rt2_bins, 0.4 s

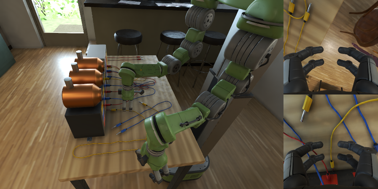R 484 10 34, 0 0 -100, 11 99 0, 33, tips 18 -25 130, 18 24 131, -18 25 131, -18 -25 131. L 420 401 99, 0 0 -100, -49 87 0, 34, tips 18 25 131, 18 -25 131, -18 -25 130, -18 25 131. Base. Camera 519 620 672, -14 -74 -66, -99 13 6

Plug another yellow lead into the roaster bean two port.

0 128 128 115 128 128 126 211 128 133 128 128 124 128 128 124 128 128 132 128 128 128 128 128 128 128 188 128 128 128 128 128 128 128 128 128 128 128 128 128 128 128
